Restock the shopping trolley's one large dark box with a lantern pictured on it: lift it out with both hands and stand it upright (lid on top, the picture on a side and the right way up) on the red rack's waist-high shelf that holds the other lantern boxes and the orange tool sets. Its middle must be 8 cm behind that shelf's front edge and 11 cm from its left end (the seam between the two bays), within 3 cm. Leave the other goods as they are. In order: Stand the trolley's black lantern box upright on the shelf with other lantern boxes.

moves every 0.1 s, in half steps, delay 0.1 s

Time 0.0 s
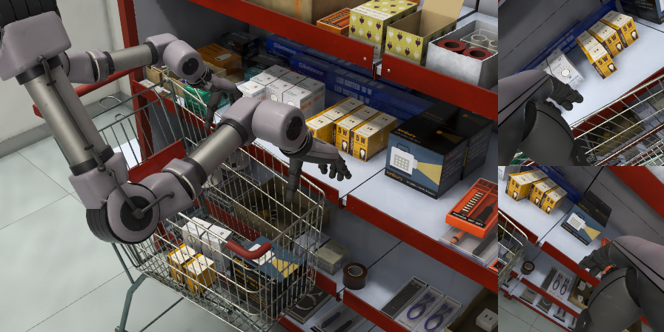C535 R528702515500600500572500570096t515488623i526605624m505606625r484606622l460602603e449664447 L480721615500600500428500430096t515512623i526395624m505394625r484394622l460398603e387658569

hold
Rt505503501i500504499m500501500
Rt529521502i502516492m500511498r500504499l500501500
Rt553554491i503530481m500529491r498517493l499506496
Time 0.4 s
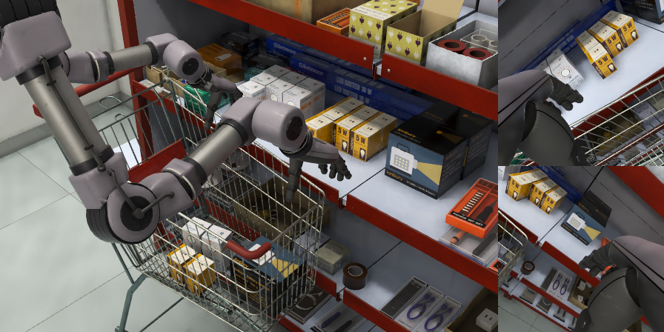C535 R528702515500600500572500570096t516489623i526606624m505606625r484606622l460602603e449664447 L480721615500600500428500430096t515512623i526395624m505394625r484394622l460398603e387658569

Rt549582470i504535473m500537484r497528485l498510493
Rt527574464i503525478m500532481r497531479l496518485
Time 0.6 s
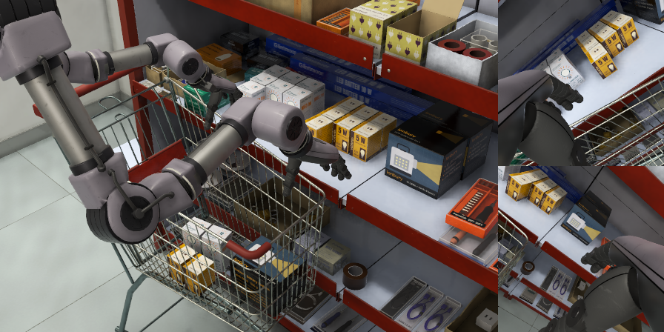C535 R528702515500600500572500570095t546509625i527619618m505620623r483612620l460602603e449664447 L480721615500600500428500430096t515512623i526395624m505394625r484394622l460398603e387658569

Rt501549472m500521483r498521483l496517484
Rt493521488i501506493m500511488r499513488
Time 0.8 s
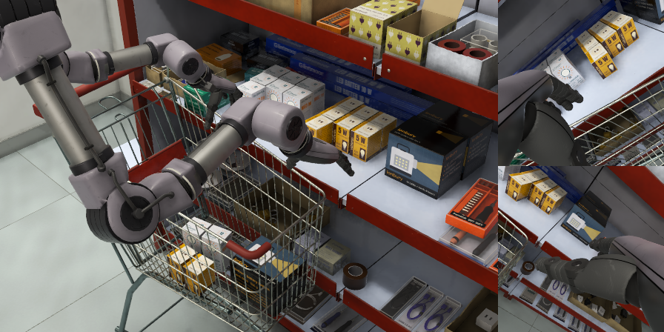C535 R528702515500600500572500570062t577565600i530640602m505645610r481634608l458612596e449664447 L480721615500600500428500430096t515512623i526395624m505394625r484394622l460398603e387658569

Rt494509495i501505493m500506493r499507492l499505494
Rt497504498l499503496
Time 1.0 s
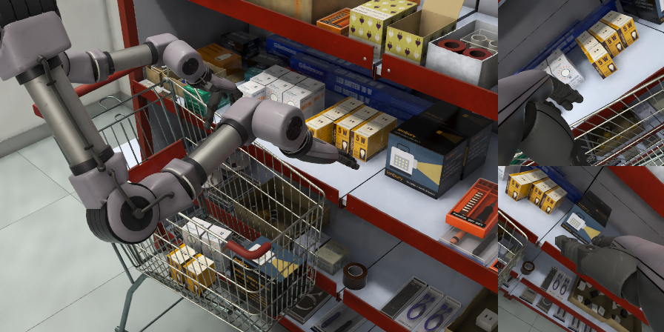C535 R528702515500600500572500570050t572584589i530642599m505655601r480644598l456622586e449664447 L480721615500600500428500430096t515512623i526395624m505394625r484394622l460398603e387658569

Lt507496501i500497499m500499500
Lt537474501i501491496m500491499r500496499
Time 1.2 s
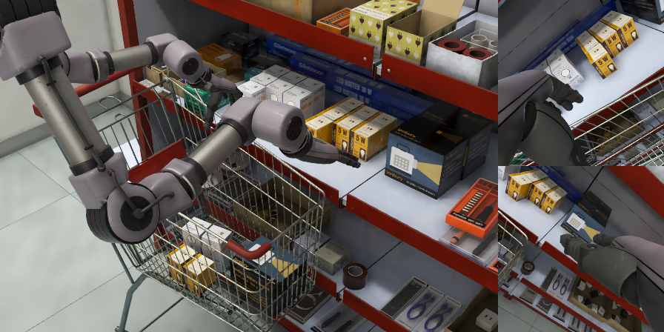C535 R528702515500600500572500570048t569587587i530644596m505656599r480647594l455624584e449664447 L480721615500600500428500430096t515512623i526395624m505394625r484394622l460398603e387658569

Lt558443487i503475486m500478495r499486495l499495497
Lt550418467i504468477m500461483r497472485l498490493
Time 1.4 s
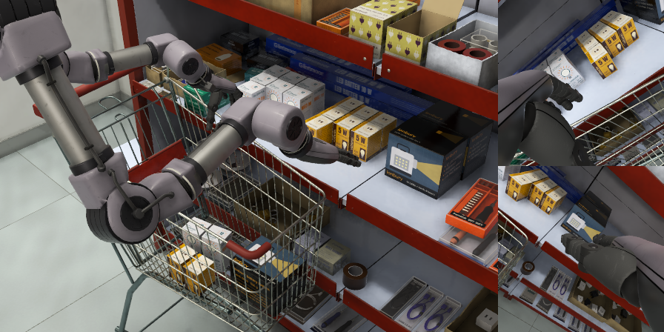C535 R528702515500600500572500570048t569588587i530644597m505657598r480648593l455625582e449664447 L480721615500600500428500430096t527506625i526392623m505391625r484393622l460398603e387658569

Lt510412453i503471476m500465479r497469480l496483486
Lt485439464i502485485l496484484
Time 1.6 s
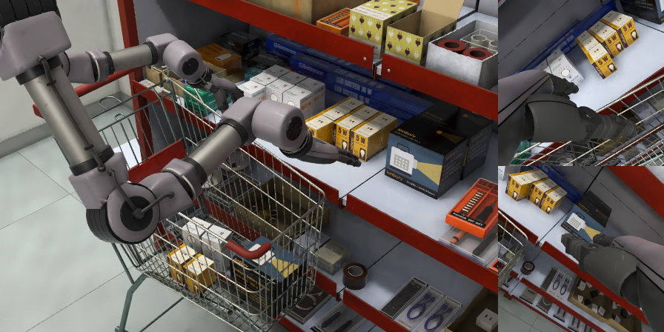C535 R528702515500600500572500570048t569588587i530644597m505657598r480648593l455625582e449664447 L480721615500600500428500430074t575460612i528373613m505369620r482379616l459393600e387658569

Lm500491491r499489489l498490490
Lt488491496i500496495
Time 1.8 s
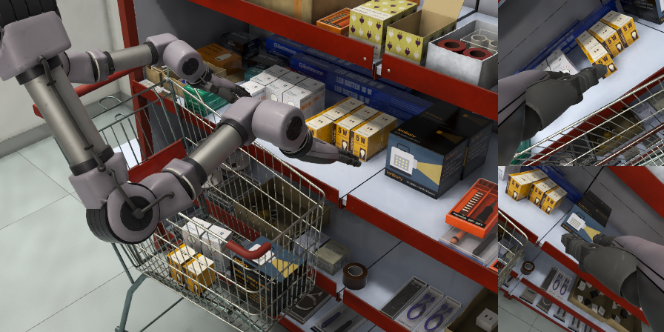C535 R528702515500600500572500570048t569588587i530644597m505657598r480648593l455625582e449664447 L480721615500600500428500430037t571408580i530361602m505350605r480359602l457382591e387658569

Rr500499502 Lt493495498l500498497
R499500503500502500500i500499501m500496504r501495506l501497503 L498504504502496499500
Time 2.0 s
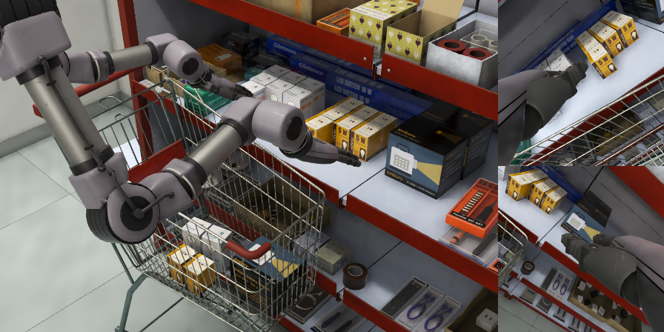C535 R528702515500600500572500570048t569588587i530644597m505657598r480648593l455625582e449664447 L480721615500600500428500430031t560399576i530360601m505347602r480356598l456379587e387658569

R498502504499504503500i500498502m500495506l501496504 L493508512502488496500l500500499
R497504507501506504500r500496504 L490512521503480493500l500500499
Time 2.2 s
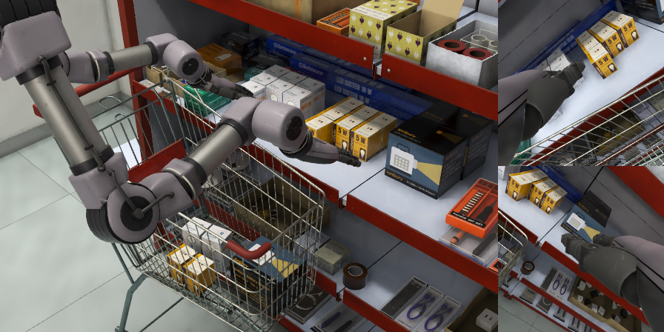C535 R528702515500600500572500569047t569588587i530643597m505656599r480647596l455624583e449664447 L480721615500600500429501430029t557397575i530360601m505347602r480355597l456379588e387658568

R497506509502510506500m500495506r500496504l501496504 L487516531503474491500l500500499
R496506512500512507500i500501499l501497504 L486518536506470487500l500500499
